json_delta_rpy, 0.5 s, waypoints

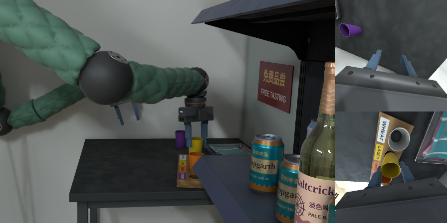R 843 -88 896, 2 -12 -99, 97 23 0, 47. L 669 225 917, 30 -4 -95, -95 9 -30, 53. Base. Camera 415 -1288 1228, 26 95 -18, 97 -26 3

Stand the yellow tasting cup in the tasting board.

{"right": {"position": {"x": 0.1, "y": -3.5, "z": -28.3}, "rotation": {"roll": -0.1, "pitch": -0.3, "yaw": -0.1}, "grip": 0.37}, "left": {"position": {"x": 0.1, "y": 0.0, "z": -0.1}, "rotation": {"roll": 0.1, "pitch": 0.0, "yaw": 0.0}}}
